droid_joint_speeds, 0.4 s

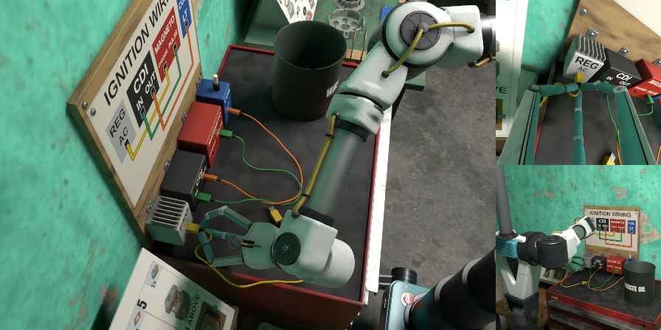R joints 93 -15 -119 70 -135 79 25, 661 163 61, 82 -19 -54, -23 -97 0, 4, tips 0 -7 195, 7 7 196, -7 5 200. Torso joints 489. Camera 457 484 857, 17 -53 -83, -96 -29 -1

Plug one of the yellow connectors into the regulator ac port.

[0.03, -0.04, 0.01, 0.16, 0.01, 0.15, 0.12, 0.89, 0.000, 0.009, -0.004, 0.000, -0.008, 0.001, 0.000, 0.000, 0.000, 0.000]
